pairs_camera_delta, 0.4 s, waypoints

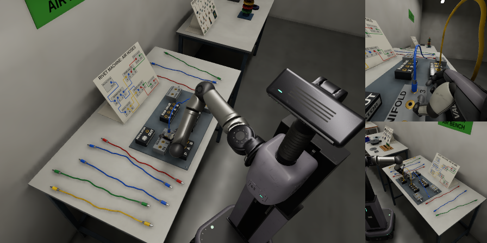R -59 66 1337, -51 4 86, 66 -63 41, 15, tips 15 20 90, 14 59 91, 5 36 59, -8 34 52. Base. Camera 1118, 4 -65 -76

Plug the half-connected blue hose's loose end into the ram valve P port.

position x=+0 y=+6 z=-10 rotation rx=+4.4 ry=+3.0 rz=-2.3 grip=+1 thumb thumb_x=-1 thumb_y=+0 thumb_z=+0 index index_x=+0 index_y=+1 index_z=+0 middle middle_x=+0 middle_y=+0 middle_z=+3 ring ring_x=-1 ring_y=+0 ring_z=+3 | base forward=+0 left=+0 turn_left=+0.0
